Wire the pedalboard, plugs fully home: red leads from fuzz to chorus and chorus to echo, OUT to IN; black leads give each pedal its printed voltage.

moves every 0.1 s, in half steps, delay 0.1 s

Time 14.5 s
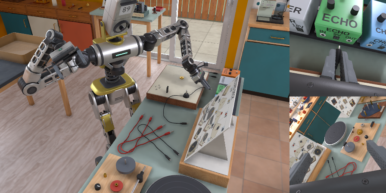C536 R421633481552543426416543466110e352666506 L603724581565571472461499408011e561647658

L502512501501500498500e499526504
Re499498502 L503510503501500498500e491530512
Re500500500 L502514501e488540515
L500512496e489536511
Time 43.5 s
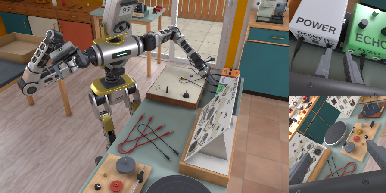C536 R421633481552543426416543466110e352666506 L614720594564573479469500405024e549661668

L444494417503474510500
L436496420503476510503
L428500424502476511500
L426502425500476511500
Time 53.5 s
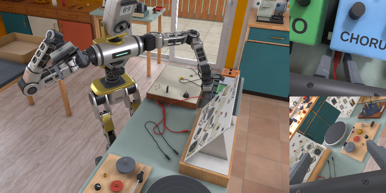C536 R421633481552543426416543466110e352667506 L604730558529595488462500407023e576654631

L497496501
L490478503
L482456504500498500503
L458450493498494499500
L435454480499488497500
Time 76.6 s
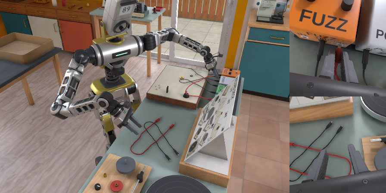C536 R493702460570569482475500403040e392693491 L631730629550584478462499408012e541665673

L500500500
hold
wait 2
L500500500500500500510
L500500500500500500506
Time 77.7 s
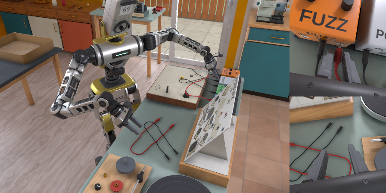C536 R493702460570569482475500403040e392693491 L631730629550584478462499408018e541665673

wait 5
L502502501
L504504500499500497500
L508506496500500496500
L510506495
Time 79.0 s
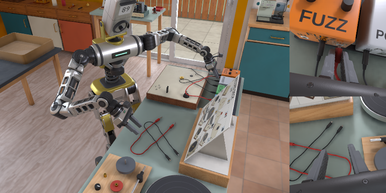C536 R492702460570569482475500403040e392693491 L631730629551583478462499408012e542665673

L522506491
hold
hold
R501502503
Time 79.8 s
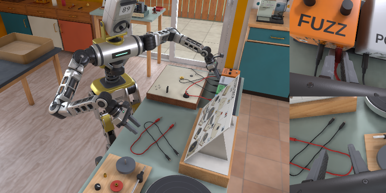C536 R491703463570570485478501402040e389693492 L633730628551583479462500408012e543665672

R447540566501474513500 L492478504
R445542567501472513500 L482458502
R444542569501472513500 L469448480499502497500e473500515
R445540567500472513500 L459448450498504495505
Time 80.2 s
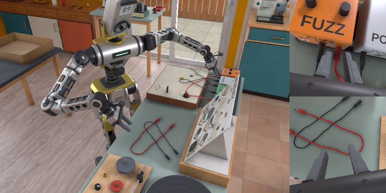C536 R478712477564577499499500400040e377692496 L631726629552582478462500408023e540664674

R451538561500474511500 L457456428498506495500
R459532553500478511500 L455466415498506495503
R469524537499484508500 L455472410498506495500e514506490
R478516524500490504500 L455472410498506495500e519508488
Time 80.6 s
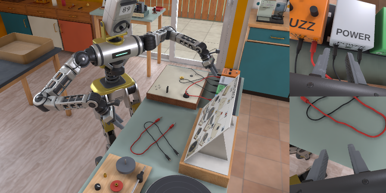C536 R467720491556582510518500402040e367688500 L622716614555580475458500409032e538663675

R489508513 L455470410498506495500e527502485
R497502503499498502500 L453470410498508495505e533498480
L455472410498508495500e539498476
L457472411496506494500
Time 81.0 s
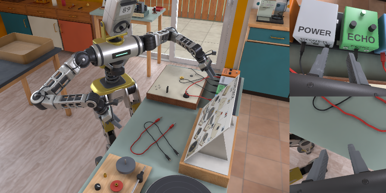C536 R464723494553584513523500403040e365686501 L611709594557577471454501411037e543664672

L458474418498506495500
L463476428497504497503
L473482447497504497500
L482488463
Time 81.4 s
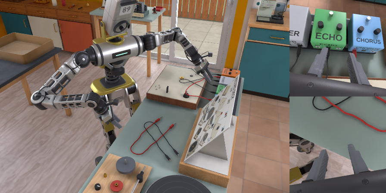C536 R464723494553584512523500403040e365686501 L603703576559574467451501413040e554661664

L490494481
hold
hold
hold
B500500503
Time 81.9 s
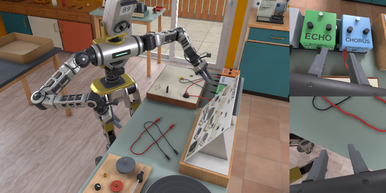C536 R464723494553584512523500403040e365686501 L600701571559573466450501414040e558660661

B500500512
B500500526
R502500501 L501500503 B500500539
B500500550
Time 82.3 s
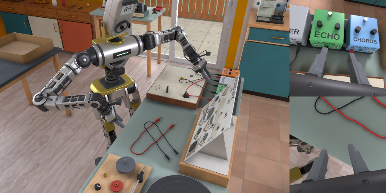C536 R470723495552584515528500404040e369686498 L601701579561573469454501411040e555660665

B500500559
L499500502 B500500567
B500500571
B500500572
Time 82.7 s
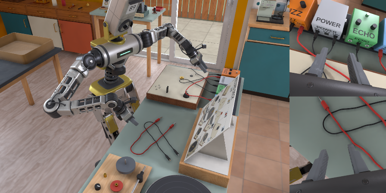C536 R488723501548584525546500411040e387686485 L600701608566573481472501404040e539660683

R502500501 B500500571
B500500568
B500500562
B500500553
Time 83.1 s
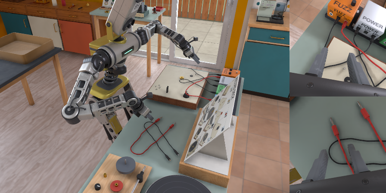C536 R506723511542584535564500423040e412687473 L593701640568573496493501400040e517660700

R498500499 B500500543
L501500498 B500500531
B500500518
hold
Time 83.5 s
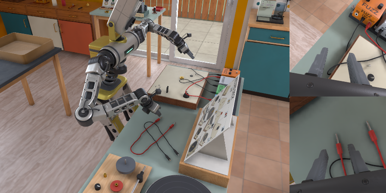C536 R515723518538584539572500431040e428686469 L586701656568573504505500400040e501660708

R499500497 L501500498
hold
hold
hold
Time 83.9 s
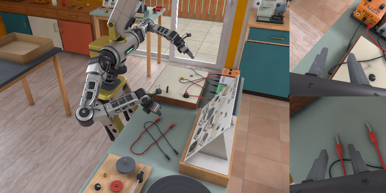C536 R515723518537584540573500432040e429686469 L586701657568573504506501400040e501660708

R503522503500500500493
R506544507500498500487
R507554509
R507554509
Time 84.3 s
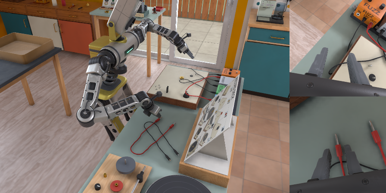C536 R516729519537584540574500432027e429689470 L586701657568573504506501400040e501660709

R502546505
R500530500
R500514500
hold
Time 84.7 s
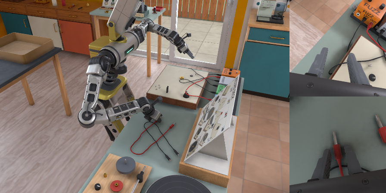C536 R517738520537584540574500432027e429693472 L586701657568573504506501400040e500660709

R500500500
R500500500500500500472
hold
hold
hold
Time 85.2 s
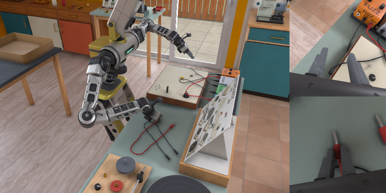C536 R517738520537584540574500432012e429693472 L586701657568573504506501400040e500660709

hold
hold
R500476500
R504450501500502500500
R520434503500512500500
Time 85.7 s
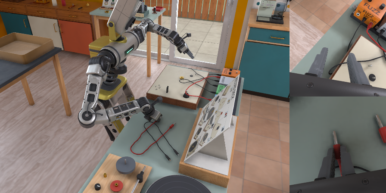C536 R517736520537584540574500432012e429692472 L586701657568573504506501400040e500660709

R538430506500522500500
R553436507500530500500
R559446507500534500500
R561452508500536500500
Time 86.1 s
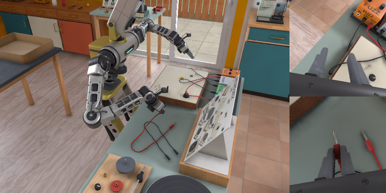C536 R525721521543584534562500422012e438693472 L586701657568573504506501400040e500660709

R561454508500536500500
R560456510500536500500
R562462512500536500500
R565478520500536500500
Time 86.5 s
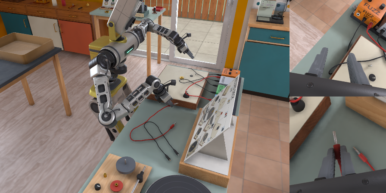C536 R538711523550584521539500408012e456696476 L586701657568573505506501400040e501660709

R569494526500536500500
R571508533498536499500
R574518536498536499500
R575522539501536498500e570496558
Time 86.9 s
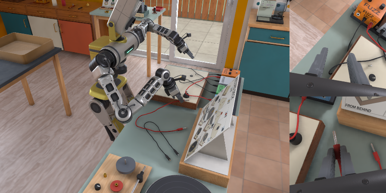C536 R553709529554584506512500401012e474697486 L586701657568573505506501400040e501660709

R574522541501536498500e570474546
R576522542501536498500e574454541
R581520541500534500500e577444546
R587520541501532498500e575438556
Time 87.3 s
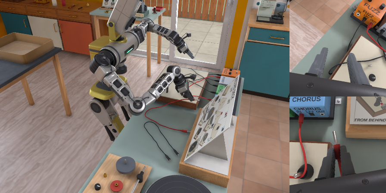C536 R568713537554584493487500401012e490692498 L586701657568573505506501400040e501660709

R584522538501528498500e566438563
R561542525501518498500e541462550
R533562510501508498500e517490530
R515560501501502498500e504500512
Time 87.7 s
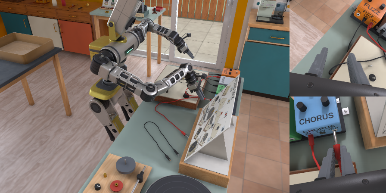C536 R587720546551583479463499407012e504680511 L586702657568573504506501400040e501660709

R505544498e500504504
R503526499
hold
hold
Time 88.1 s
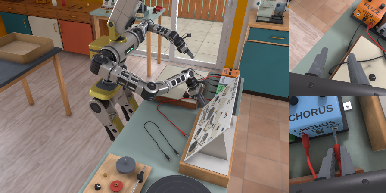C536 R589728546552583479462500407012e505681513 L586701657568573504506501400040e501660709

hold
hold
hold
hold
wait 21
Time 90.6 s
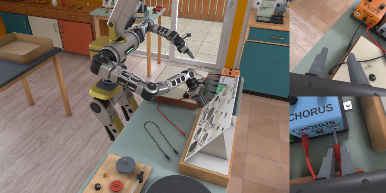C536 R590729546552583479462500407012e505681513 L586701657568573504506501400040e500660709

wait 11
R498502499
hold
hold
hold
R501502498
R504500495
R507500494
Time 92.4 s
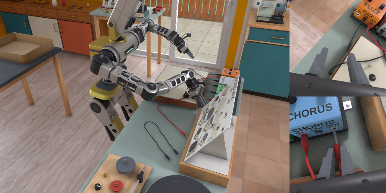C536 R589729546552583479462500407012e505681513 L586701657568573504506501400040e500660709

R508500496
R510502497499500497500
R510502495498500495500
R510502495496500492500
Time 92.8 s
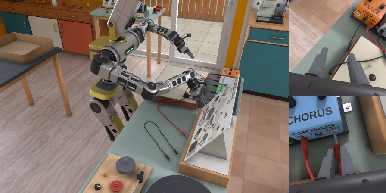C536 R591729545552583479462500407012e505680514 L586701657568573504506501400040e500660709

R515502495498500493500e503494499
R512504496498500495500e504488500
R510502497498500495500e504490500
R512502496e504492501
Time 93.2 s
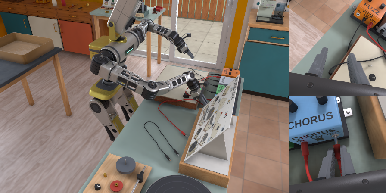C536 R593729544556580477462500408012e505679513 L586701657568573504506501400040e501660708

R515502495
R517502494
R515500495
R515500495
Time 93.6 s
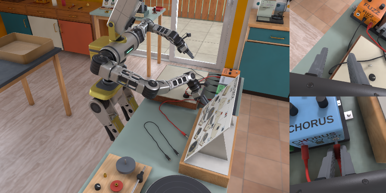C536 R595730543556579476462500408012e506678514 L586701657568573504506501400040e501660708

R520500493
R522502491
R528500489
R530500490
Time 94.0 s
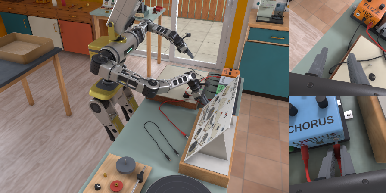C536 R595730543555580476462499408012e506678515 L585701657568573504506501400040e500660709

R528500489
hold
R514500497
hold
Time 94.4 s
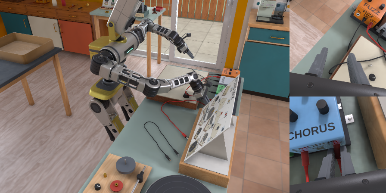C536 R598730542555580476462499408012e507677516 L586701657568573504506501400040e501660709

hold
R507500498501500498500 L503502475499504502500
R502500501500500500512 L503500446499508502500
R499500502 L504498422500512504500
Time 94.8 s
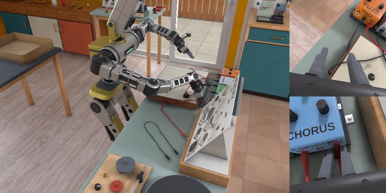C536 R598730542555580476462499408012e507677516 L586701655568573503505500400040e502660708

R497496501 L503496407500514504500
R490478503 L503496396500516504500
R480458503 L502496394500516506500
R456450492501496498500 L502494394500516506500
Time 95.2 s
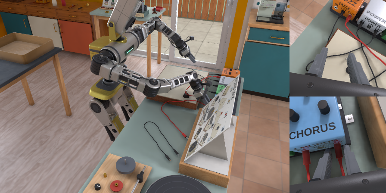C536 R597728543555580476462499408024e507677515 L587701635566575497494501400040e520654702

R433454475499494497503 L500494391500516504500e584460429
R419468461499492497500 L500494391500516504500e578462423
R413480454499490497500 L502494394500516504500e568470421
R410484449497490497500 L500498393500518506500
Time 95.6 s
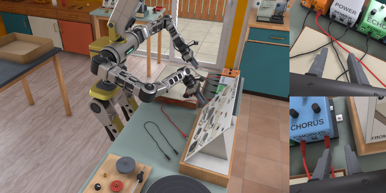C536 R586719539558579478465500406027e501675499 L587700614562578490483501401040e539646687

R411486447497490497500 L502496392500518504500
R414482444500488496500 L502494394500516504500
R416480440500486496504 L502494394502516505500e538484410
R418478439498486495500 L502494394502518505500e530482409
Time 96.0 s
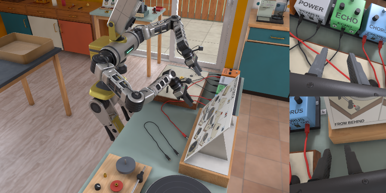C536 R564714526563576483474499404027e484674480 L588699587557581482470500405040e552642668

R419478437498486495500 L501496396500516504500e522488412
R419478437500486494500 L500496404500514504500e516494418
R418478439500486494503 L500496415500514504500
R420478440500486496500 L501496436499512502500
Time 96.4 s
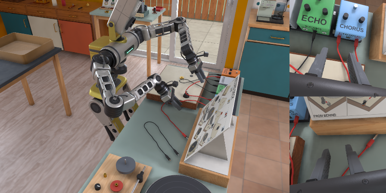C536 R546709512568573489484500401031e460669465 L589698564551583477458500409040e557639647

R420478440500486496500 L501498458500508500500
R420478440498486493500 L500498478
R421478438500486494504
R427480432500486496500
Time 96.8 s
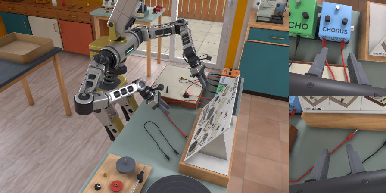C536 R528704499572569496495500400034e428660461 L589697553548584475453500412040e558639639

R438478425500486496500
R450480422500488494500
R461480428500490494500
R472484444500492496500e463488525
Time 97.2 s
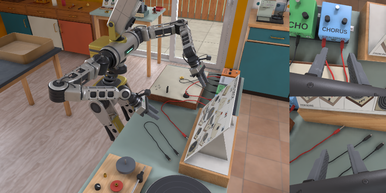C536 R514699482575566504505500400038e403649470 L589697554548584474453500412040e558639639

R482490463499494497503
R492496482501496498500
hold
R500500500
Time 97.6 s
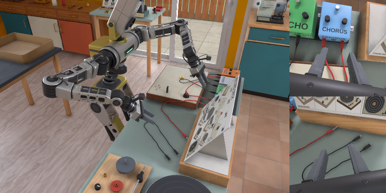C536 R510696473577564507510500400041e397647473 L589697554548584474453500412040e558639639

hold
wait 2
B500500496
B500500486
B500500472
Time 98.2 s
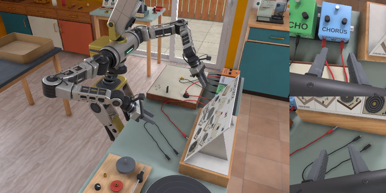C536 R509696473576564507509500400041e397647474 L589697553548584474453500412040e558639638

R498500499 L499500497 B500500458
B500500447
R498500499 L499500497 B500500438
R498500499 B500500432
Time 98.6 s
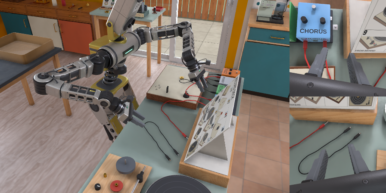C536 R495696467577564498497500400041e383647481 L583697536545584468442500418040e563639625

B500500430
B500500431
B500500435
B500500442
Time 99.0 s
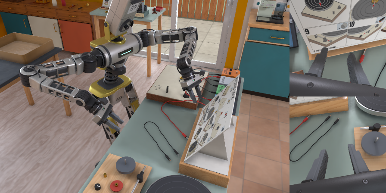C536 R467696460575564482476500403041e361647498 L568697509537584460426500432040e568639600

B500500452
B500500464
R502500501 L502500501 B500500478
B500500492
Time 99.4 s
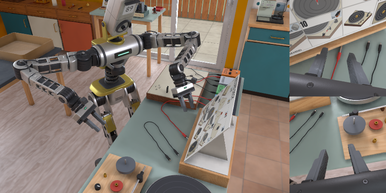C536 R447696460571564470462500408041e348647513 L555697492531584455417500445040e568639582

R504500501 L503500503
hold
L500500500
hold
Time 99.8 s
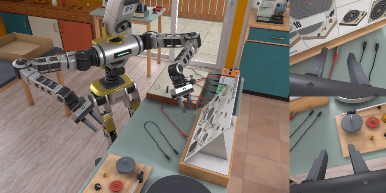C536 R446696460571564470460500408041e347647514 L554697491530584454416500446040e568639581

hold
hold
L498518499
L497540497
